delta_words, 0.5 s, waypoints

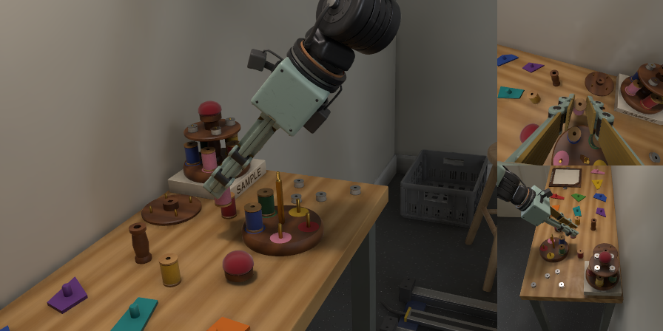R -78 376 834, -63 75 20, 31 1 95, 27. Camera 487, -4 39 92, 100 9 0

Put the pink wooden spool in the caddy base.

R right 85 up 6 near 54 tipaway 1 cw 2 tipright 1 close 8
